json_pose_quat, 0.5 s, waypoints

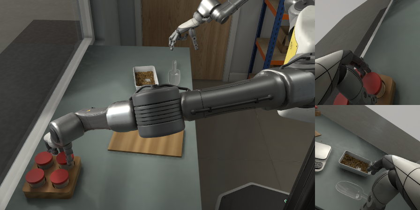R 578 -356 181, -4 10 -99, 96 29 0, 104, tips 9 -10 133, 26 113 134, 7 113 136, -11 43 72. L 777 392 81, 0 -1 -100, -92 40 -1, 57, tips 13 -14 134, 26 -85 136, 7 -90 135, -11 -44 68. Base. Camera 210 951 863, 29 -74 -61, -93 -36 0
{"right": {"position": [0.578, -0.356, 0.181], "rotation": [0.045, -0.596, -0.801, -0.031], "gripper": 0.104, "thumb": [0.009, -0.010, 0.133], "index": [0.026, 0.113, 0.134], "middle": [0.007, 0.113, 0.136], "ring": [-0.011, 0.043, 0.072]}, "left": {"position": [0.777, 0.392, 0.081], "rotation": [0.001, 0.548, -0.836, 0.004], "gripper": 0.057, "thumb": [0.013, -0.014, 0.134], "index": [0.026, -0.085, 0.136], "middle": [0.007, -0.090, 0.135], "ring": [-0.011, -0.044, 0.068]}, "base": [0.000, 0.000, 0.000]}

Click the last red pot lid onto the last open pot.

{"right": {"middle": [0.007, 0.113, 0.135]}, "left": {"position": [0.778, 0.393, 0.074], "rotation": [0.000, 0.547, -0.837, 0.004], "gripper": 0.042, "thumb": [0.013, -0.016, 0.134], "index": [0.025, -0.083, 0.136]}}
